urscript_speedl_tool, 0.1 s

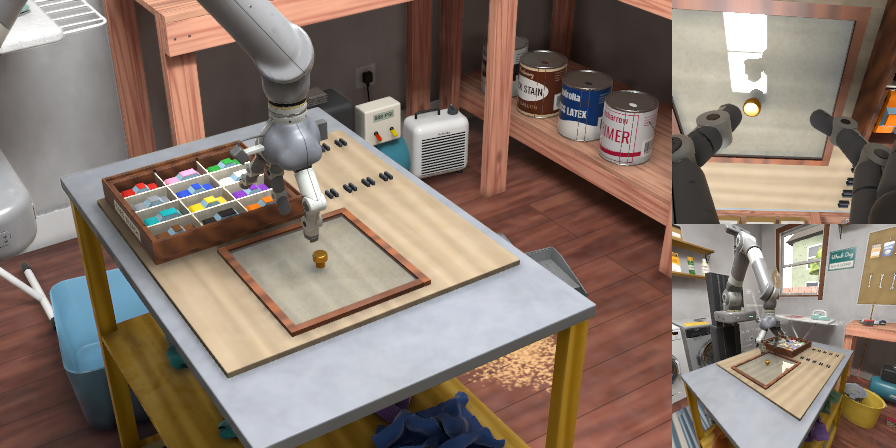R -97 808 1353, 0 100 1, -51 -1 86, 69, tips 0 -55 176, 30 122 160, 0 37 178, -30 124 157. Base. Camera 914, -2 52 85, 100 4 0

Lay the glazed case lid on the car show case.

speedl(in_tool([-0.036, -0.087, 0.068, 0.00, 0.00, 0.00]), a=5)
rq_move(165)
set_thumb([0.000, 0.047, 0.000])
set_index([0.000, 0.000, 0.000])
set_middle([0.000, 0.034, 0.000])
set_ring([0.000, 0.000, 0.000])
set_base([0.000, 0.000, 0.00])
